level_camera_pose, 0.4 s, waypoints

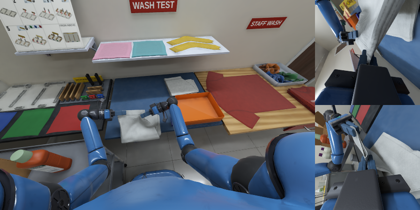R -102 628 397, -88 43 -18, 19 69 70, 8. L -231 603 406, 89 34 32, -47 66 59, 9. Base. Head -6 52. Camera 1532, 0 79 62, 100 0 0
R475657349412543482519569570008 L442651352589534532453566559009 B500500500 E500500

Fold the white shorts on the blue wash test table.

R474665356412542479525579555007 L441660359588537530453575545005
